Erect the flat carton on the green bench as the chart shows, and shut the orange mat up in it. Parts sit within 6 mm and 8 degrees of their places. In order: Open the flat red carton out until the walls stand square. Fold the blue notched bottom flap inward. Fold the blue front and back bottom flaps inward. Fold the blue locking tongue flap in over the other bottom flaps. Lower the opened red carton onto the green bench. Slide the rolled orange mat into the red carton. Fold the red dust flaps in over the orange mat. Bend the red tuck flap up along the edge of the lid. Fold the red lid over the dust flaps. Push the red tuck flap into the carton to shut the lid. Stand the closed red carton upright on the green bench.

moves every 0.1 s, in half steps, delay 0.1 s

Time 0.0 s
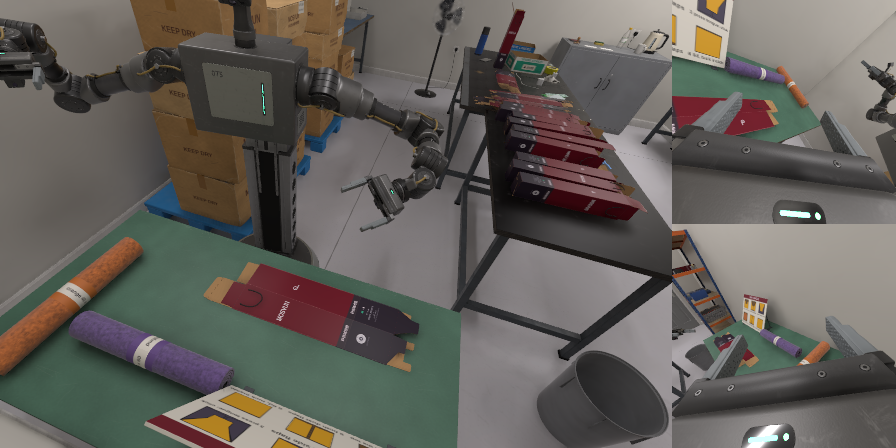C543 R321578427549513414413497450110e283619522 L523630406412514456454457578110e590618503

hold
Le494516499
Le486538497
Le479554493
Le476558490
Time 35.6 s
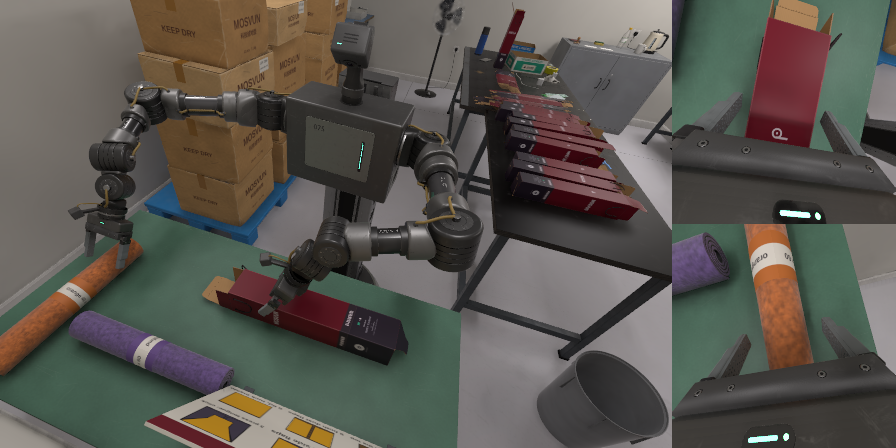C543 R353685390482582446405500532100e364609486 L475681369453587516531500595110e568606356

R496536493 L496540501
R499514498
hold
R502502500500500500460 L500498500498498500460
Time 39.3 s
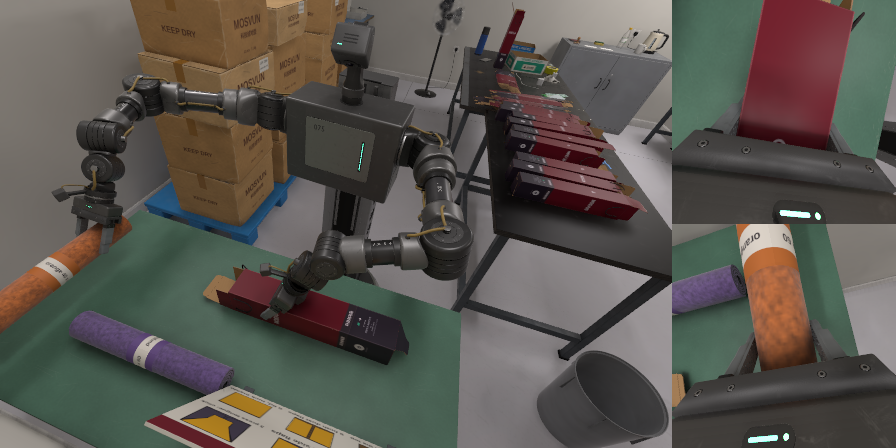C543 R353666389484582446404500528068e364599488 L475687369452586516531500595084e571610355

R548458506503450505500 L563456481504500516500
R548460506501450504500 L563456481505500514500
R544462505503450503500e505472497 L563458481505500514500
R544464507503452503500e505474487 L563460481505500514500e592486513
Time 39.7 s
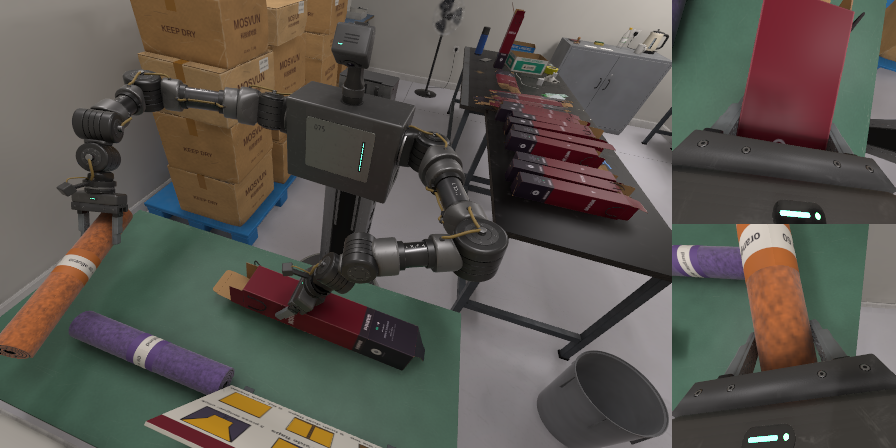C543 R363659390502584446400497492068e365595488 L487678365444581518530500595084e590608356

R544464507503452505500e506476485 L563458481505500514500
R548466508501450504500e506478483 L553466485503500511500
R545470509501452502500 L529484493
R543472509504452501500
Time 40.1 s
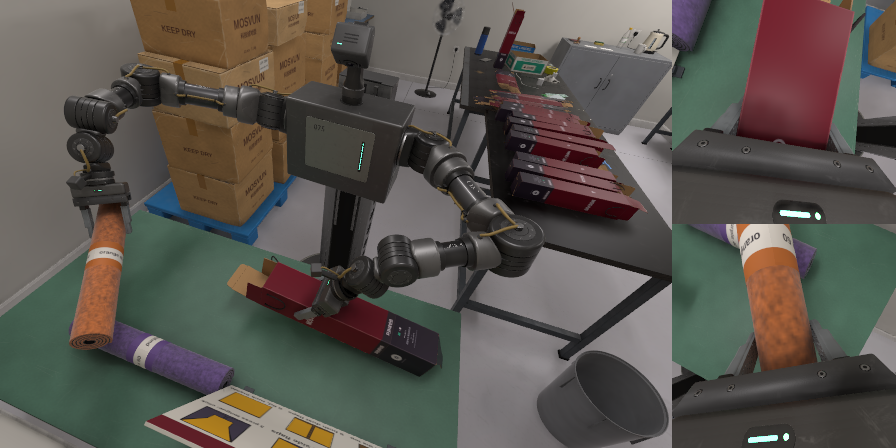C543 R373652391519587455411495454068e366590484 L499671361437575520530500595084e603606358

R541476508504450501500
R541476508503452503500
R543476509503452503500
R545474509503452503500
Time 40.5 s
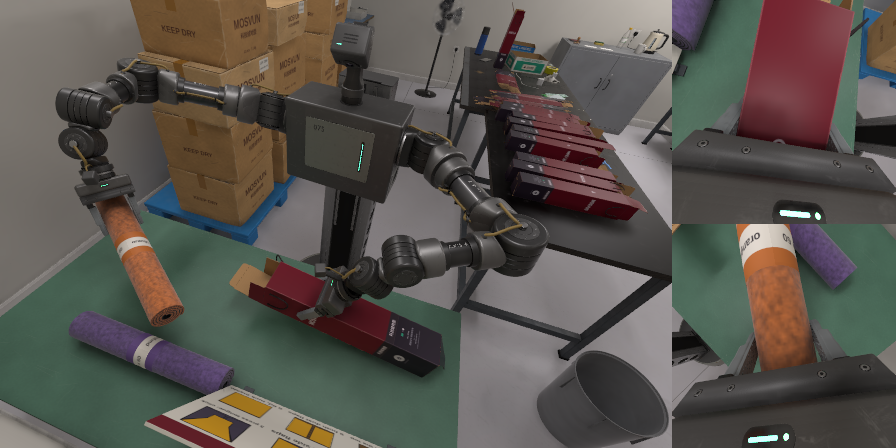C543 R380648393529589466430496429068e369585478 L498671361437575520530500595084e603606358

R543478511504452501500
R539484510504452501500e524462455
R535494509506456501500e528458455
R527510507504468501500e519478466
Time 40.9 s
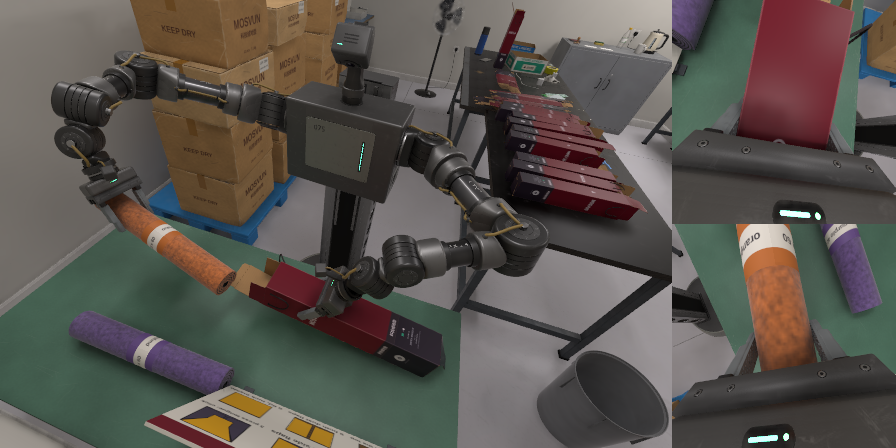C543 R388645395537591482459499409068e374577469 L498671361437575520530500595084e603606358

R519530505500484500500e504504483
R510536502499496498500
L500498502
hold
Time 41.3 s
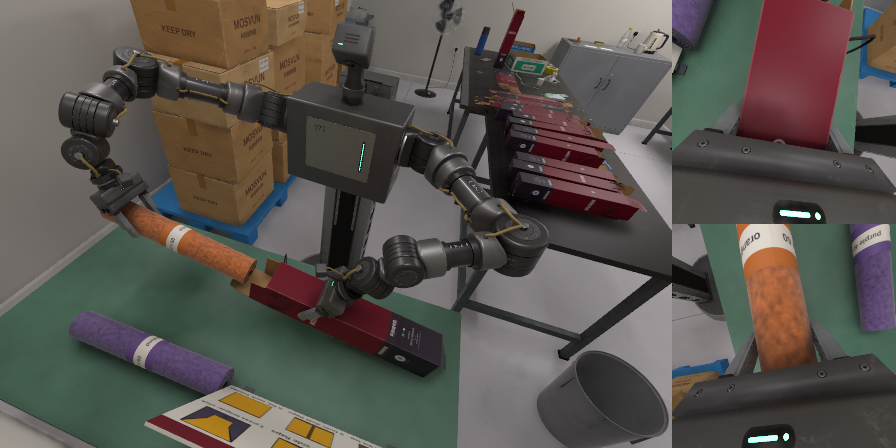C543 R391651396537592488469500405068e374578467 L498671361437575520530500595084e603606358

R502496500499500496500
hold
hold
R500496500499500496500
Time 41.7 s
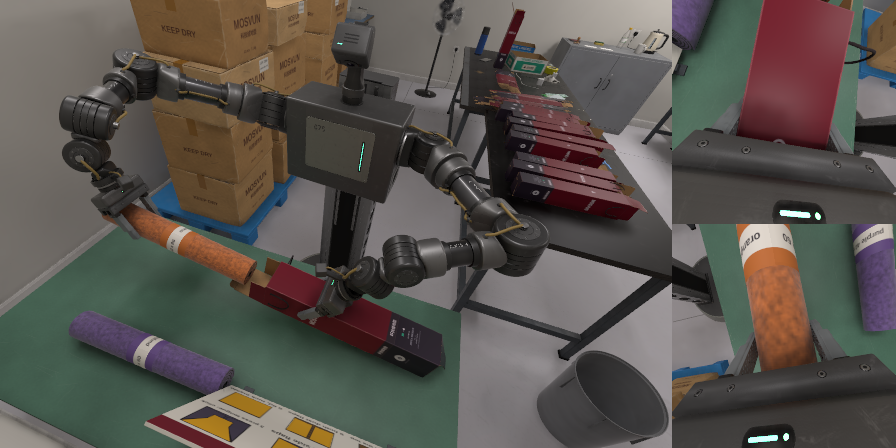C543 R391651396538592488469500405068e374579467 L498671361437575520530500595084e603606358

hold
hold
hold
hold
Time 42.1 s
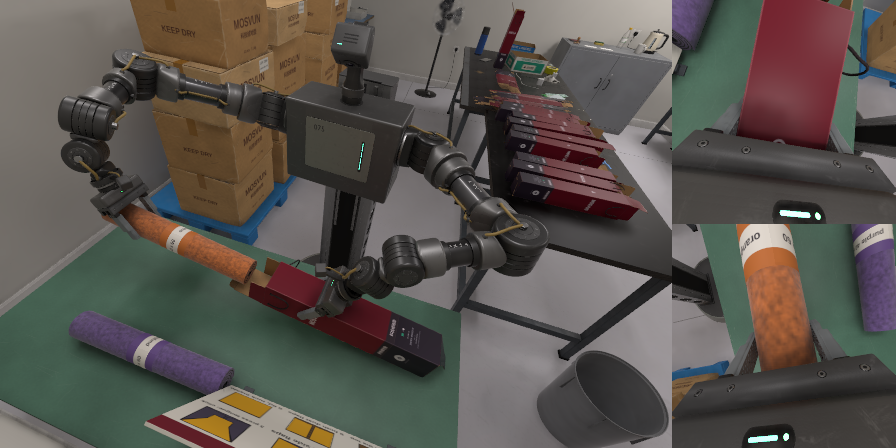C543 R391651396538592488469500405068e374579467 L498671361437575520530500595084e603606358

hold
hold
R509498498501500496500
R520500495
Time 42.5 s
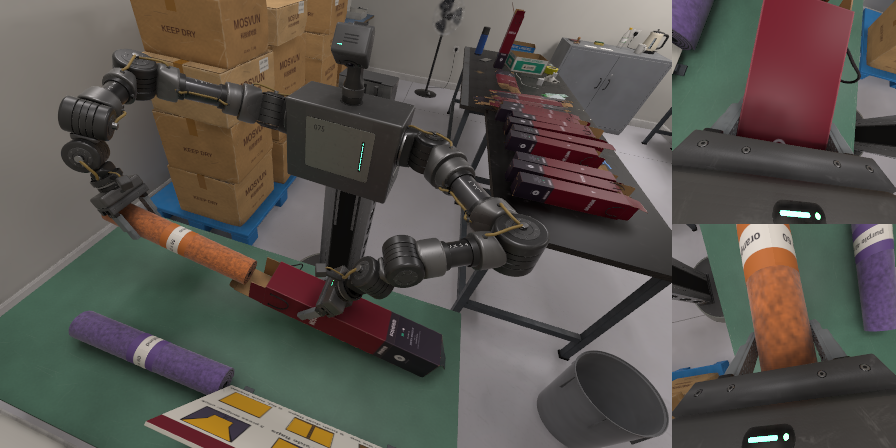C543 R391651395538592488469500405068e374579467 L498671361437575520530500595084e603606358

R540504488
R558508482
R571512481499498496500
R576512478
